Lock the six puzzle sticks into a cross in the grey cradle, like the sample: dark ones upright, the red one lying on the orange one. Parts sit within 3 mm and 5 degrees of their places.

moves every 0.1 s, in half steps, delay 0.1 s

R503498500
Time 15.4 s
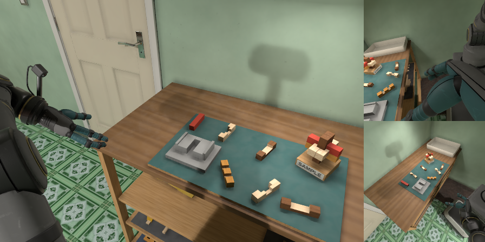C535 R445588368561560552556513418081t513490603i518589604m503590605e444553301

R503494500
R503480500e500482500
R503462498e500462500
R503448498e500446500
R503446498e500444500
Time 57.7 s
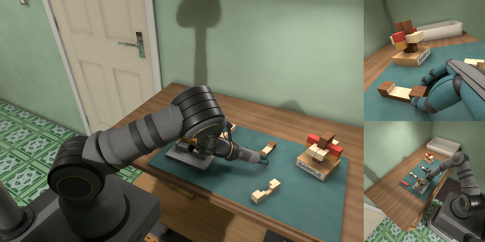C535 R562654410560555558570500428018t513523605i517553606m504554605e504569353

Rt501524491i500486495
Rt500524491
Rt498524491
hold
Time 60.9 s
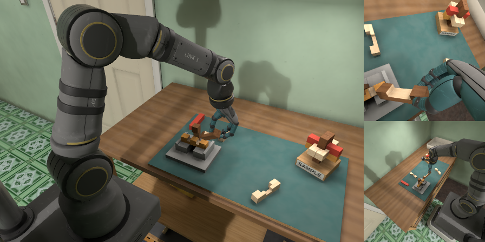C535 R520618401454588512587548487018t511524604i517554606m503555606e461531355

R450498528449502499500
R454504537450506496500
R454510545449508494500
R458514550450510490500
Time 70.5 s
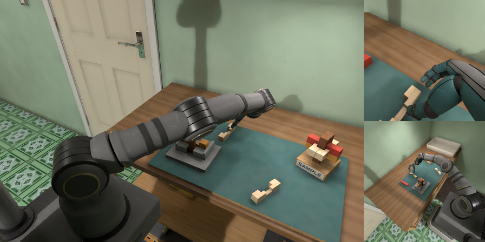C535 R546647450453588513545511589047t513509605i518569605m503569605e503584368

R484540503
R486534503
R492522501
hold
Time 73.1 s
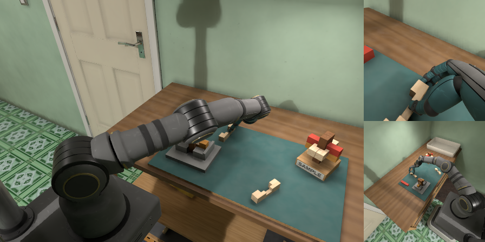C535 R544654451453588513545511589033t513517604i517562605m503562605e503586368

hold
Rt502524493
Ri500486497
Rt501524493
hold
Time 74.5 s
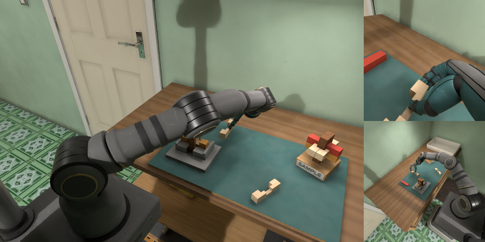C535 R542642443452588508537511592033t513517604i518563605m503562605e504575361

R421448400495500504500
R411470406497510503500
R406490418499516503500
R414508445503520501500
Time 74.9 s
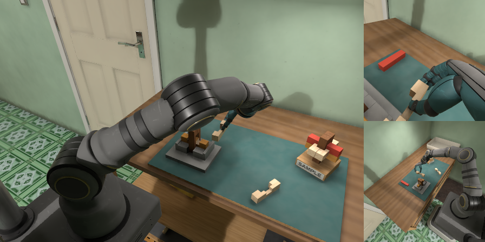C535 R531633428452587505534514593033t513517604i518563605m503562605e500559346

R429516472504524499500
R452516489
hold
hold
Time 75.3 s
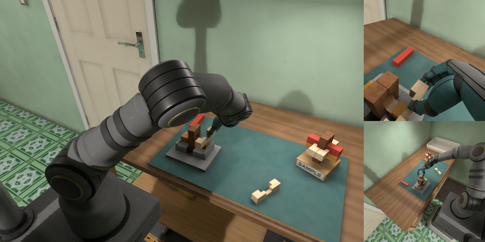C535 R519635421453588512545512589033t513517604i518563605m503562605e493550337

hold
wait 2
R496500506501502502500
R490502508501504502500
R487502511
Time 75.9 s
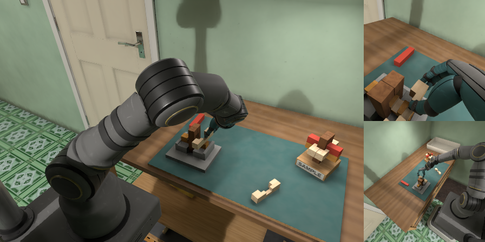C535 R518635421453587513546512588033t513517604i518563605m503562605e493549337

R487500511
R493500511
R498498511
R498500513502496499500
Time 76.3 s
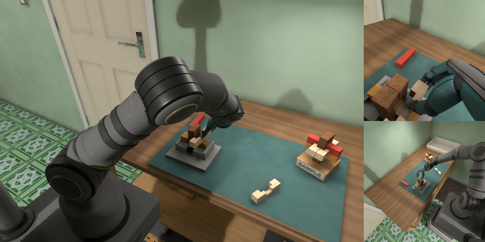C535 R516636423453587514548512587033t513517604i518563605m503562605e493549338

R494500515503490501500
R491502511508486510500
R492502509513484521500
R495504504520486529500
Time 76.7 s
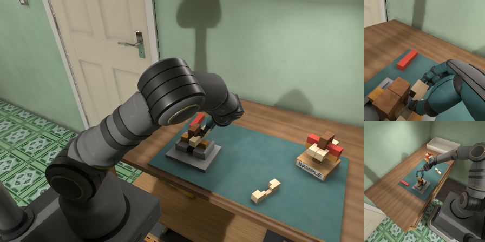C535 R515636425452586513544511589033t513517604i518563605m503562605e494550339

R496506501522490533500
R498510501517494526500
R500510500
R502508499
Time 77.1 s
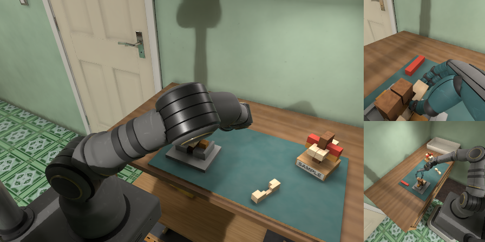C535 R514636425439578517537509592033t513517604i518563605m503562605e500559335

R504504499500500500500
R502504499494500489500
R497506503489500480500
R493508504484500472500
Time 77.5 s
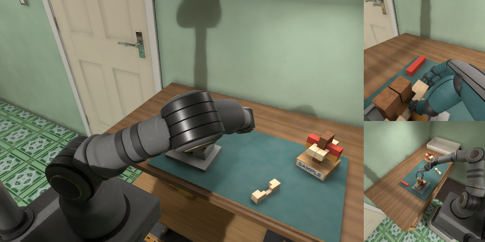C535 R514637425436575518536508593033t513517604i518563605m503562605e501561335

R491512505481500470500
R491510505485500475500
R493510504488500483500
hold
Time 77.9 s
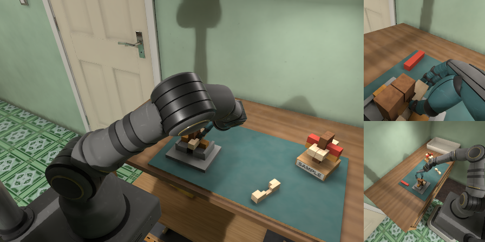C535 R513639426448585512537510592033t513517604i518563605m503562605e497555339

hold
hold
hold
hold
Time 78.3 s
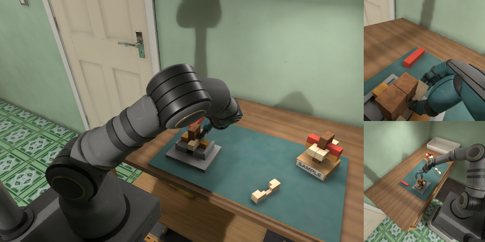C535 R513640426451587509538512592033t513517604i518563605m503562605e496553340

hold
hold
R501500502
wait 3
R500500500t502518496i500489498m500493498
Rt501506499i500496499m500497499
Rt500499500i500501500m500501500
Rt500499500i500501500m500501500
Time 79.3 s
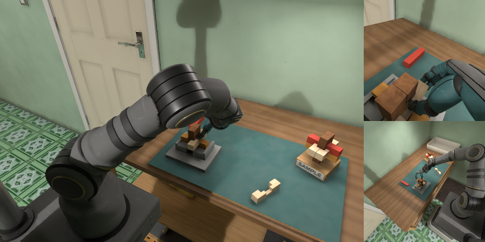C535 R513640426451587509538512592034t513516605i518563605m503562605e496553341

Rt500499500i500502500m500502500
Rt500498500i500502500m500502500
Rt500495500i500505500m500505500
Rt500496500i500503500m500503500
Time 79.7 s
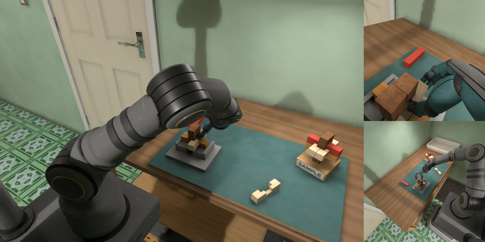C535 R513640426451587509538512592038t513514605i518565605m503564605e496553341

Rt500498500i500501500
Rm501501500
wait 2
R511478496503504503500t500499500i500501500m500501500
R523458488507510508500m500501500
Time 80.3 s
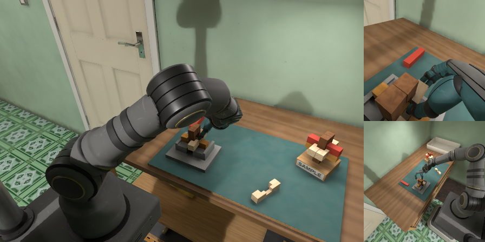C535 R513640426451587509538512592045t513510605i518568605m504568605e496553341

R545446470510514511500
R563450449510516511500
R580464426508516512500
R592478409508516512500
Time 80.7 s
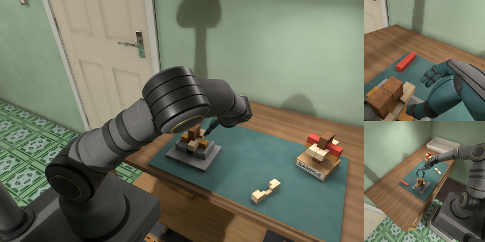C535 R519633421448584517544510589046t513510605i518569605m504569605e495552336

R599492400509518514500
R602502395512520515500
R603510395512522517500
R603518393514522516500
